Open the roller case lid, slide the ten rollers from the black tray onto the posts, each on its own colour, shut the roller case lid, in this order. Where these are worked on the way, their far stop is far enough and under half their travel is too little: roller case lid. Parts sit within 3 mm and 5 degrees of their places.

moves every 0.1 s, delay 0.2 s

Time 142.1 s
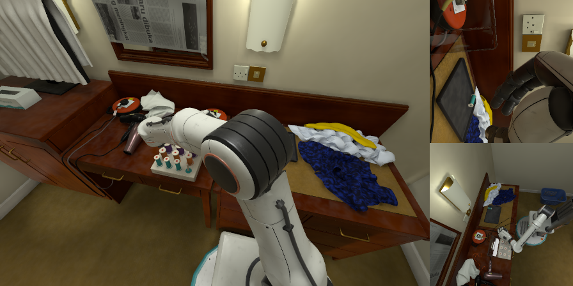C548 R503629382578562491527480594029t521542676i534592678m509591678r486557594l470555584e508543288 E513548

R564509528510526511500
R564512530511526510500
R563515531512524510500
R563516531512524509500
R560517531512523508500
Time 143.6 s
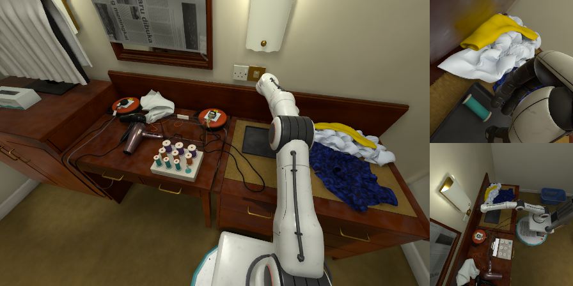C548 R597658431503600495599496485029t521542676i534592678m509591678r486557594l470555584e549580332 E513548

R508502503
hold
R500500500
hold
hold
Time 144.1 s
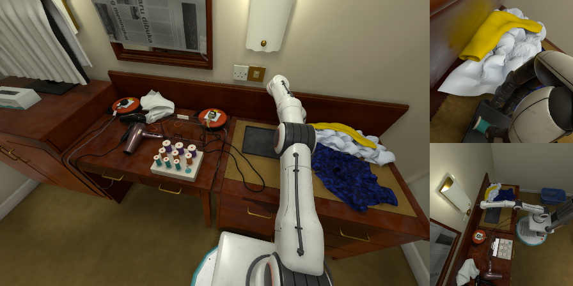C548 R606661436501600505597500475029t521542676i534592678m509591678r486557594l470555584e555586334 E513548

hold
hold
R499498498
hold
hold
hold
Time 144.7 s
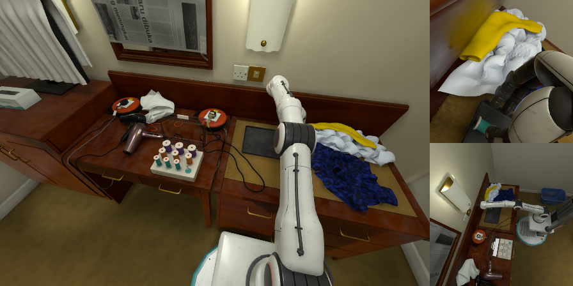C548 R606662436502600505597500475029t521542676i534592678m509591678r486557594l470555584e554586334 E513548

R501513497t500499500
R501526495
R501527496
R500520498
R500515499
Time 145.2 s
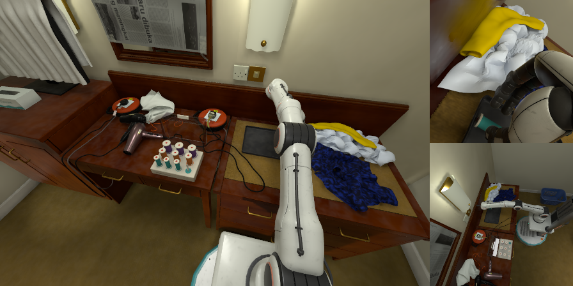C548 R606665435502600505597500475029t521541676i534592678m509591678r486557594l470555584e555586334 E513548

R500513498
R500509499
R500506499
hold
hold
